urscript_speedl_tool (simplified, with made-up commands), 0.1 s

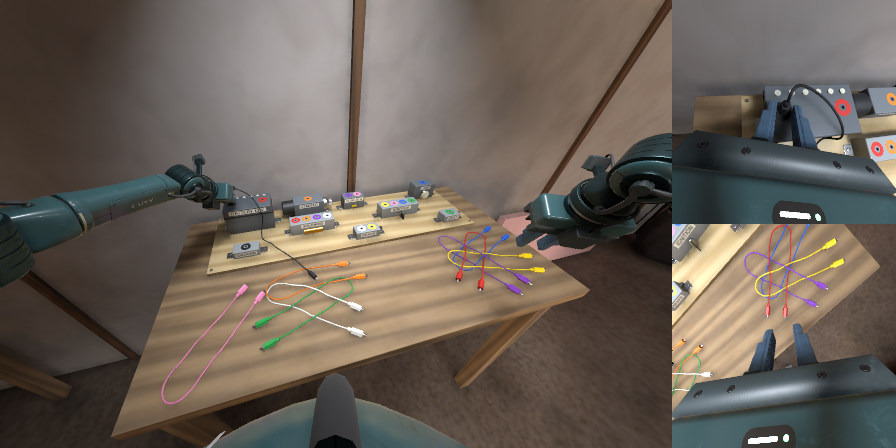R 383 295 322, 11 91 41, 97 0 -26, 26. L -345 383 614, 0 69 73, 100 0 0, 21. Base. Head 0 38. Camera 510, 0 62 79, 100 0 0

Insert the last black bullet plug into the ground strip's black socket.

right: speedl(in_tool([0.000, 0.000, 0.000, 0.00, 0.00, 0.00]), a=5)
right: rq_move(195)
left: speedl(in_tool([0.021, -0.005, -0.081, 0.03, -0.04, -0.03]), a=5)
left: rq_move(189)
set_base([0.000, 0.000, 0.00])
set_head([0.00, 0.00])
